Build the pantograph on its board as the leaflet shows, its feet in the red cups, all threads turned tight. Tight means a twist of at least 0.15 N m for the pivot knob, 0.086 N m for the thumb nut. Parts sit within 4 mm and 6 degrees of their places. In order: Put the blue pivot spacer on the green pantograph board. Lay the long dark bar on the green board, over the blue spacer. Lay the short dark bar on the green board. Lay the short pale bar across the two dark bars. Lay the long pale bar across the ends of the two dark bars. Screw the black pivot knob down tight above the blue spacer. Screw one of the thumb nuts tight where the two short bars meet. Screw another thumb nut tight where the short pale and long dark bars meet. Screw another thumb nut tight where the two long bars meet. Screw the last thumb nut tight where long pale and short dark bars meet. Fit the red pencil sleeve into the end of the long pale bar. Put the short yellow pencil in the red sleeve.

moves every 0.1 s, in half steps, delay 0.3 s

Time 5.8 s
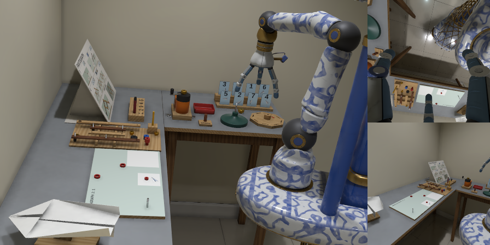C524 R584640665499600499478499402142t500418647i571541647m429541647e627571597

hold
R500494500
R500480500e500482500
R500464500e500464500
R500456500e500456500
R500458500e500458500
R500468500e498460500
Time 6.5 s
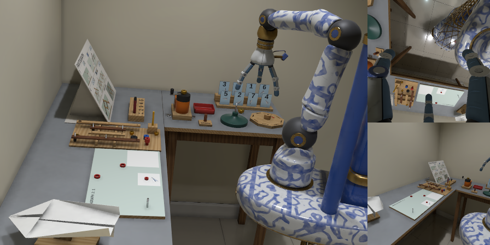C524 R584637665499600499478499402142t500418647i571541647m429541647e627569597

R500484500
hold
hold
hold
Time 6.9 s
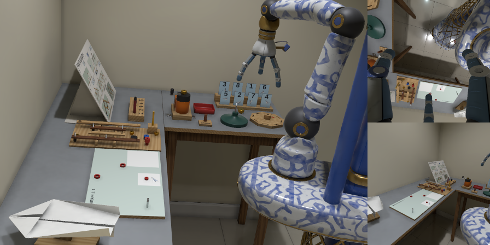C524 R584629665499600499478499402142t500418647i571541647m429541647e627560597

hold
B502499501
B507494505
B515487512
B524479519
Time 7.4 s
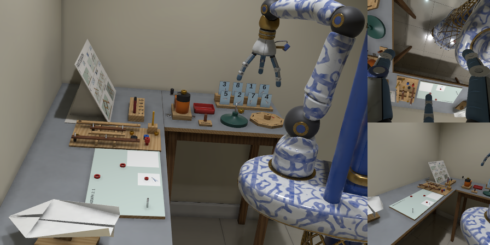C524 R584629665499600499478499402142t500418647i571541647m429541647e627560597

B533473524
B539468529
B544465533
B546463535
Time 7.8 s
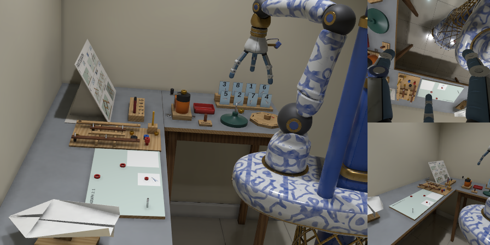C524 R575629671499600500482499402142t500418647i571541647m429541647e622560603

B548461536
B548461536
B546463534
B541467531
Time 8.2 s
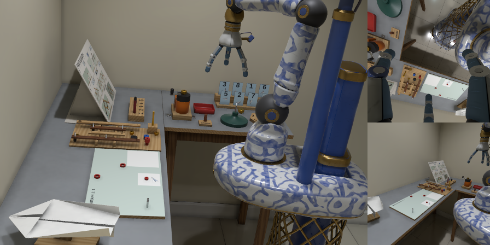C524 R552629685499600499492499400142t500418647i571541647m429541647e606560621

B536471527
B529476522
B521482516
B512489510
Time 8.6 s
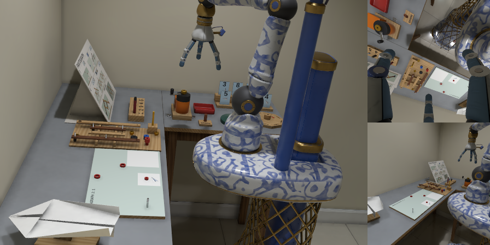C524 R527629696500600499502499400142t500418647i571541647m429541647e587560639

hold
hold
hold
hold
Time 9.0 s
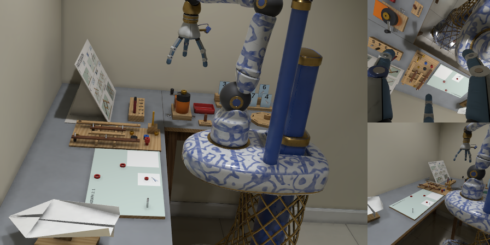C524 R516629700500600499506499400142t500418647i571541647m429541647e577559647

R486496497500502500500t500501500i499500500m501500500
R473490488500506500500t500507500i494497500m506497500
R445494478500510500500t500512500i490494500m510494500
R422500471500514500500t500511500i491494500m509494500
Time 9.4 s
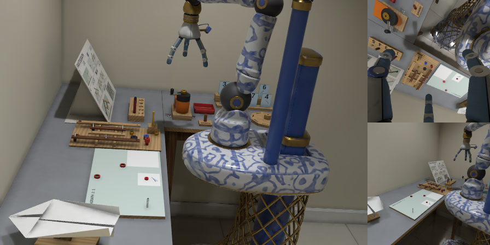C524 R517629700500600499506499400142t500418647i571541647m429541647e577560647

R410512468500516500500t500509499i491495499m509495499
R410524466500518500500t500506500i491495500m509495500
R418538470500520502500t500505500i490495500m510495500
R428550473500520502500t500505500i490494500m510494500
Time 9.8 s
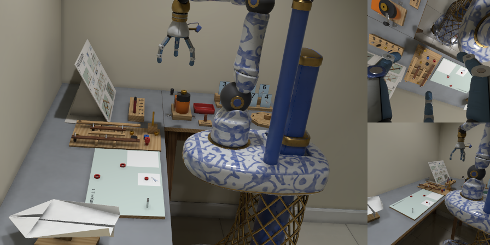C524 R503628695500600499498499400123t500431647i560535647m440535647e569558647

R440560476500518502500t500507500i490494500m510494500
R449566480500518502500t500508500i490494500m510494500
R459570485500518502500t500508500i490494500m510494500
R469572490500516502500t500508500i490494500m510494500
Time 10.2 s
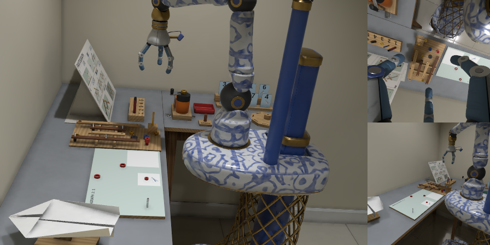C524 R487637689501600499483500401100t500438647i548528647m452528647e554558646

R476572492502516502500t500508500i490494500m510494500
R482570493502516502500t500508500i489494500m511494500
R488568495500514502500t500511500i489494500m511494500
R490568497500512500500t500512500i490494500m510494500
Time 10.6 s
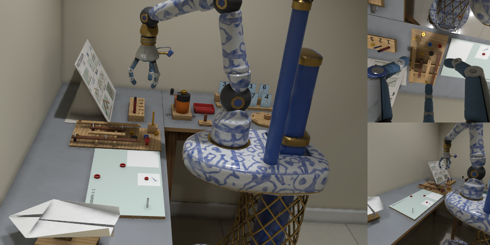C524 R478653685500600499471499404074t500448647i536521647m464521647e542560645

R494568498500512500500t500512500i495497500m505497500
R496564498500512502500t500512500i496498500m504498500
R498554500500508502500t500506499i498499499m502499499
R500540500500506500500t500507497i488493495m512493495
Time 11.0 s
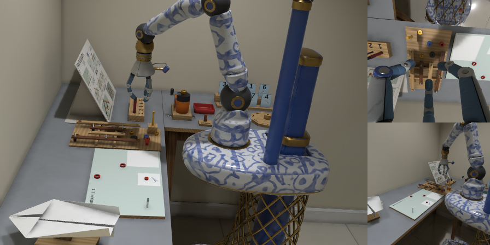C524 R475668684500600500461500408047t500462647i524514647m476514647e533563645

R500526500t500502500i500499500m501500500
R500512500502502500500t500503501i502501501m498501501
R500504500
Rt500503499i496498498m504498498
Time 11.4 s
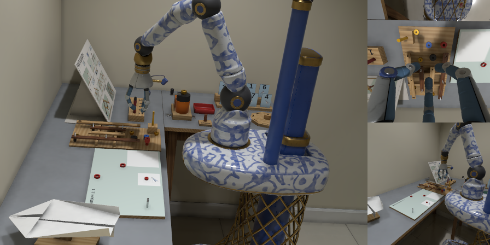C524 R475678684500600499455500411029t500472645i517510645m483510645e526566646

Rt500501500i501501500m499500500
hold
R502498500500498500500m497502501
R512494501500488500500
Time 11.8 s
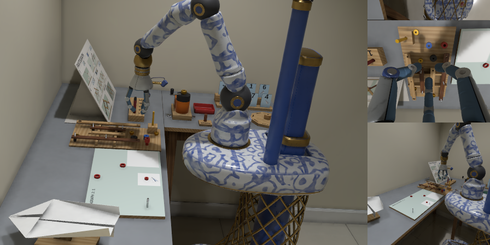C524 R475679684500600500455500411030t500475646i519511645m481511645e524566646

R524494502498474500500
R536516504498448500500
R540544505500424500500
R528562504500418500500e479510519
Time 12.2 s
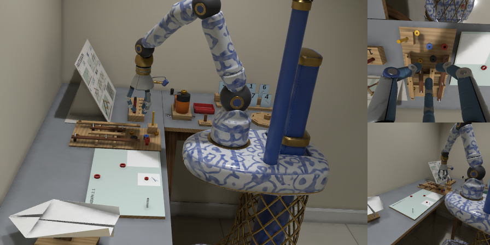C524 R477679684500600500461500408034t500475646i521512646m479512646e526566646

R514566501500424500500
R506560500500438500500
R504546500500456500500
R502528500500474500500
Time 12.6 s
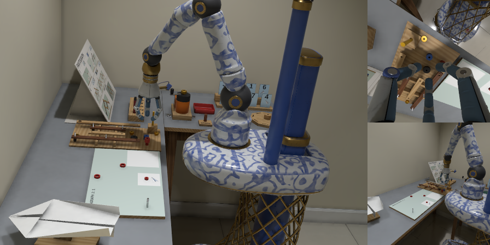C524 R483689685500600500512500401034t500475646i521513646m479513646e526566650

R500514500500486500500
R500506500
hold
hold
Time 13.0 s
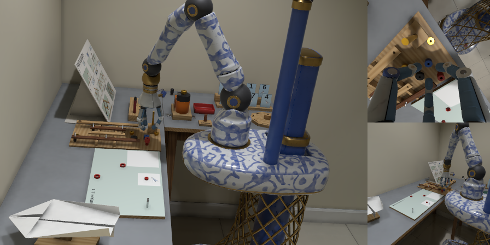C524 R484697685500600500541500409034t500475646i521513646m479513646e520569654

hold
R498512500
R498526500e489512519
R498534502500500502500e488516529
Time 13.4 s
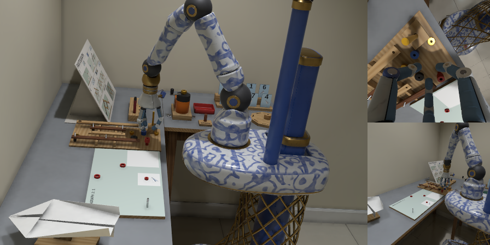C524 R484698685500600500542500409034t500475646i521513646m479513646e519570655

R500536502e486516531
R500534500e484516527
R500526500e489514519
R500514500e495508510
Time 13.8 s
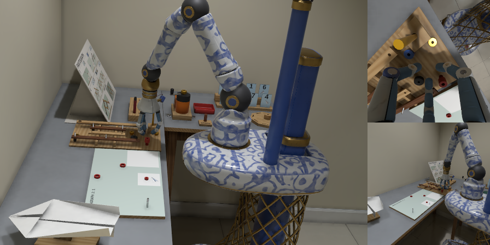C524 R483704685500600500542500409034t500475646i521513646m479513646e517572658

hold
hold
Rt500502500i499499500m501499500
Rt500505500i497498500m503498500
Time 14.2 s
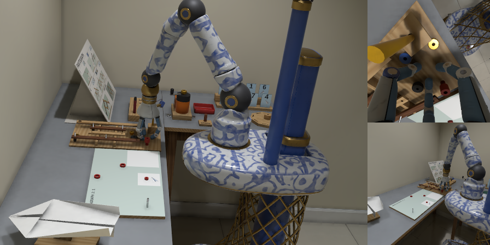C524 R483708685499600500542500409034t500475646i521513646m479513646e515575662

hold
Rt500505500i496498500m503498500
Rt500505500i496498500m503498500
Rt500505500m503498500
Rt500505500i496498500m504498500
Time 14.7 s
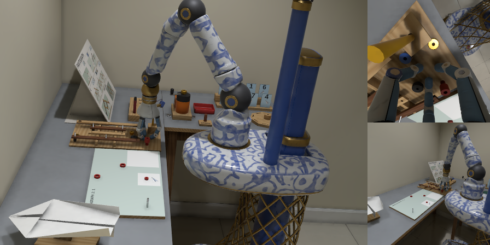C524 R483708685499600500542500409027t500479646i519511646m481511646e515575662

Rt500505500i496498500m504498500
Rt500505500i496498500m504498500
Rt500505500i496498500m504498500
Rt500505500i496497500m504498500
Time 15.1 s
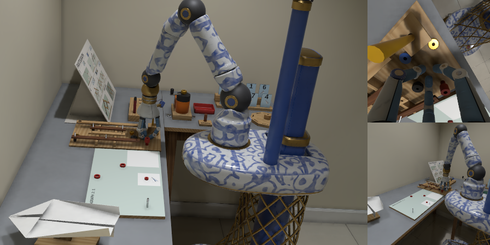C524 R483708685499600500542500409017t500485646i515509646m485509646e515575662

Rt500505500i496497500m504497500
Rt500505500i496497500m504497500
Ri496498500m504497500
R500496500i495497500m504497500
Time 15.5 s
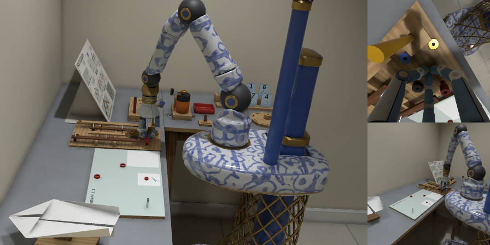C524 R483708685499600500542500409006t500492647i510506647m489506646e515575662

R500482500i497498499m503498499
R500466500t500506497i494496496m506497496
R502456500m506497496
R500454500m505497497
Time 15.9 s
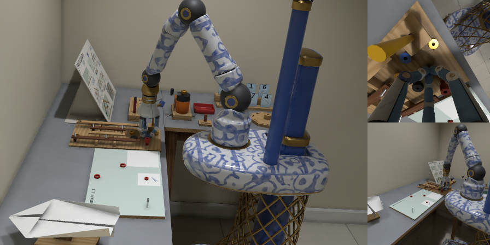C524 R483708685499600500542500409000t500494648i507505648m492505648e515575662

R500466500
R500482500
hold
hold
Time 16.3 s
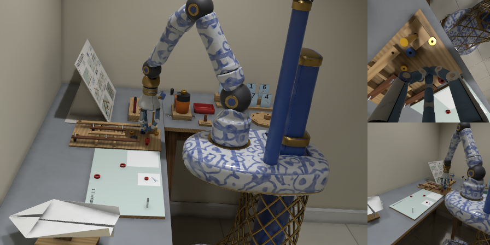C524 R483699685499600500542500409000t500494647i507505647m493505647e521570659

Rt500505497i495497497
hold
Rt500504498
Rt500498499i500500499m500500499
R500502500t500487500i509505500m491505500
Rt500483500i514508500m486508500
R500502500t500484500i514508500m487508500
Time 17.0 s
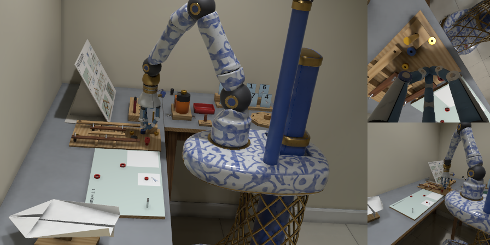C524 R483697685499600500542500409000t500494647i507505647m493505647e522569658

Ri509505500m492505500
Rt500497500i504501500m496501500
Ri501500500
hold
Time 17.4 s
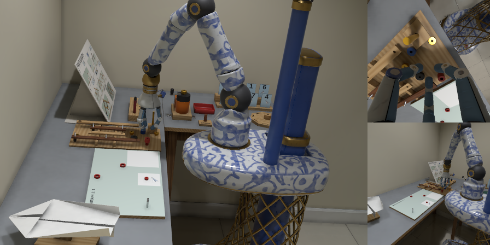C524 R483698685499600500542500409030t500477647i520512646m481512646e522569658

R500498502
R498494506500506500500
R495492514500516500500
R492492528500532500500
R489496539500544500500
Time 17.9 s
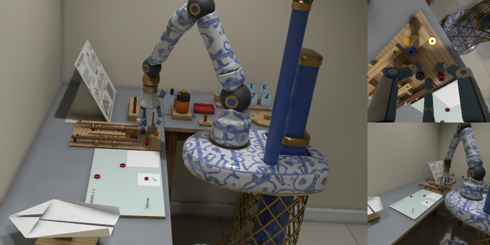C524 R483698686499600500541500409034t500475647i522513646m478512646e522569658

R487500543500548500500
R487502541500546498500
R492504534502536498500
R494504522502522500500
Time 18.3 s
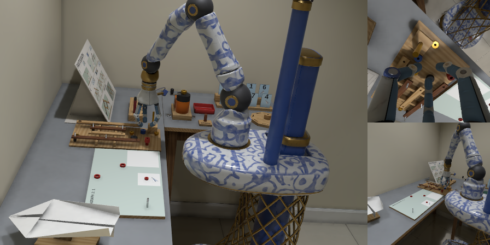C524 R481696692499600500517500401034t500475647i522513646m478512646e521570659

R497504512500512502500
R498504506500506500500
hold
hold
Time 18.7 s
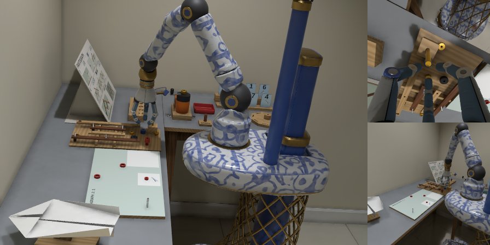C524 R480697698500600500494500400034t500475647i522513646m478512646e517573661

hold
R502484500
R500464500
R500438500
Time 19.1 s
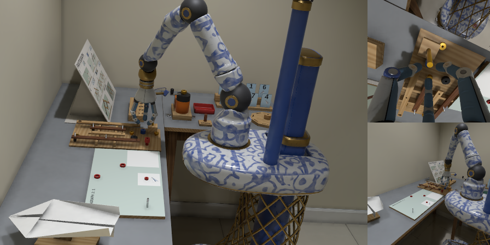C524 R479698699500600500492500400034t500475647i522513646m478512646e516574662

R500420500
R502430500
R502454498
hold
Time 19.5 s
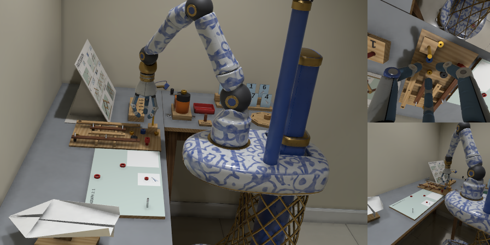C524 R479688699500600500492500400034t500475647i522513646m478512646e521570659

R500500500
hold
hold
hold
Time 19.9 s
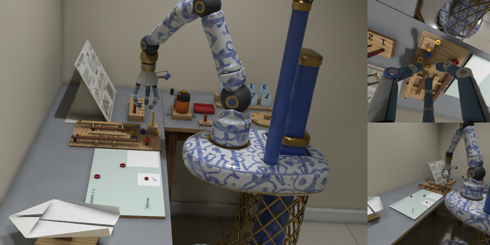C524 R480680699500600500492500400034t500475647i522513646m478512646e527567656

R500506500e492502495
R498516500
R498542498
R500566500
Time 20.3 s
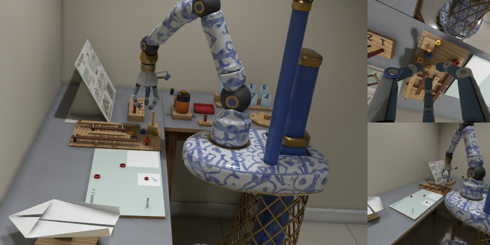C524 R480680699500600500492500400034t500475647i522513646m478512646e526567657

R500570500
R502556500
R502536500
R500518500
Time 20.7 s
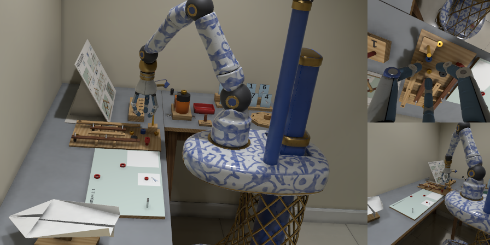C524 R479691699500600500492500400034t500475647i522513646m478512646e521570658

R500506502
hold
R500500500
hold
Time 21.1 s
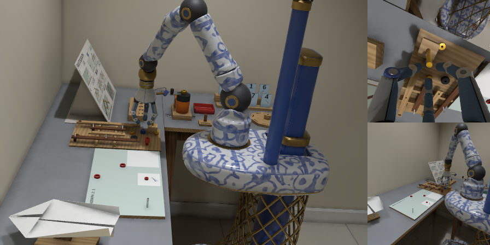C524 R479698699500600500492500400034t500475647i522513646m478512646e516573661

R500496500
R500484500
R500466500
R500436500
R502418500500502500500
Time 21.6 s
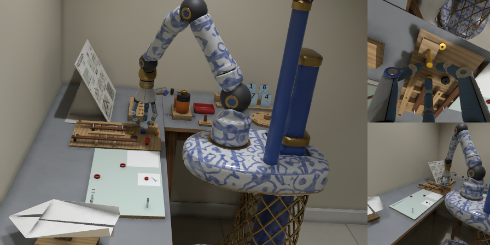C524 R480697699500600500492500400034t500475647i522513646m478512646e516573661

R502430500
R500454500
R498482500
R498500500
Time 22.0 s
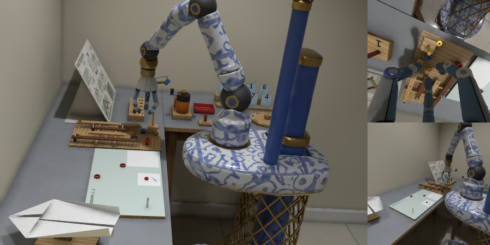C524 R480683699500600500491500400034t500475647i522513646m478512646e523568658

hold
R500502500
hold
hold
